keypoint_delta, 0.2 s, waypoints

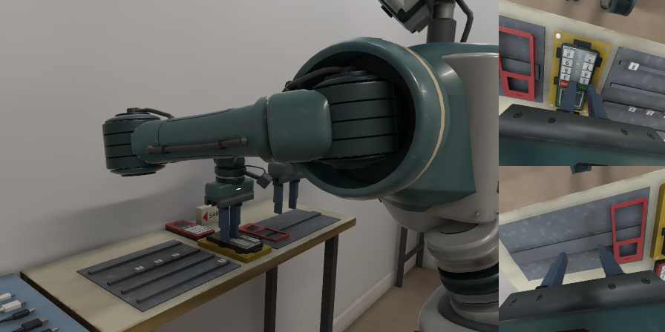R 102 282 1009, 0 100 0, -64 0 -77, 55. L -37 302 846, 0 100 1, -65 1 -76, 21. Base. Camera 341, 0 17 99, 100 -2 0

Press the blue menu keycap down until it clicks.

R499501501501500499501500499 L500508501497500495503500502 B500500500
